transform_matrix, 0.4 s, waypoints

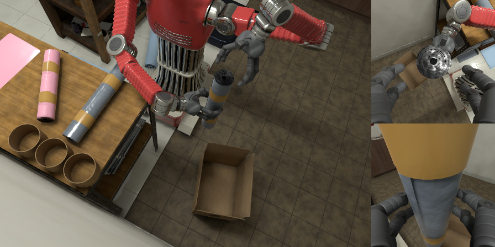R 412 348 901, -61 70 -37, 76 66 0, 61, tips 18 -39 146, 18 38 146, -18 40 146, -18 -40 146. L 381 363 1106, 41 -19 -89, -42 -91 0, 100, tips 18 58 147, 18 -58 147, -18 -58 147, -18 58 147. Camera 950 414 1851, -39 -13 -91, -45 89 7
right matrix: -0.243 0.755 -0.609 0.412 0.280 0.655 0.701 0.348 0.929 -0.001 -0.371 0.901; gripper: 0.061; thumb: 0.018 -0.039 0.146; index: 0.018 0.038 0.146; middle: -0.018 0.040 0.146; ring: -0.018 -0.040 0.146
left matrix: 0.812 -0.418 0.407 0.381 -0.373 -0.908 -0.188 0.363 0.448 0.001 -0.894 1.106; gripper: 0.100; thumb: 0.018 0.058 0.147; index: 0.018 -0.058 0.147; middle: -0.018 -0.058 0.147; ring: -0.018 0.058 0.147

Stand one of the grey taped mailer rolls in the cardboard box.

right matrix: -0.243 0.755 -0.609 0.412 0.279 0.656 0.701 0.348 0.929 0.000 -0.370 0.903; gripper: 0.047; thumb: 0.018 -0.004 0.135; index: 0.018 -0.012 0.125; middle: -0.018 -0.012 0.126; ring: -0.018 0.010 0.126
left matrix: 0.811 -0.419 0.408 0.403 -0.374 -0.908 -0.189 0.352 0.450 0.001 -0.893 1.056; gripper: 0.090; thumb: 0.018 0.054 0.147; index: 0.018 -0.052 0.147; middle: -0.018 -0.052 0.147; ring: -0.018 0.052 0.147
